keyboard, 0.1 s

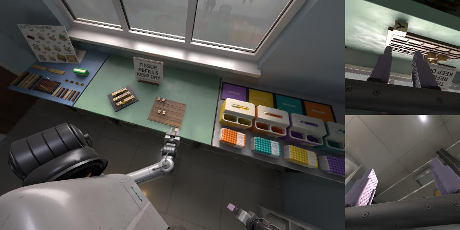R 346 765 -236, 0 100 0, -71 0 71, 94. L 15 785 230, 15 62 77, -99 4 16, 36. Base. Head 45 66. Camera 1653, 0 91 41, 100 0 0

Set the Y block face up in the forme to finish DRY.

L> d2 f4 s1
